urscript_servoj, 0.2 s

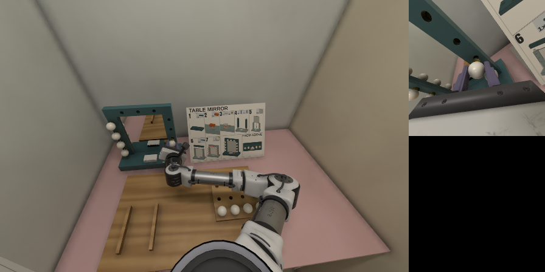R joints 32 71 -108 126 -13 -69 -61, 716 312 143, 86 46 -22, 30 -81 -51, 34. Torso joints 672. Base. Head 15 42. Camera 251 22 670, 72 19 -67, 26 -97 0
servoj([0.5634, 1.2350, -1.8852, 2.2072, -0.2268, -1.2110, -1.0693])
rq_move(177)
set_torso([0.672])
set_base([0.000, 0.000, 0.0000])
set_head([0.2627, 0.7346])

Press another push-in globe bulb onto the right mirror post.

servoj([0.5452, 1.2503, -1.8746, 2.1704, -0.2133, -1.1867, -1.0561])
rq_move(200)
set_base([0.000, 0.000, 0.0001])
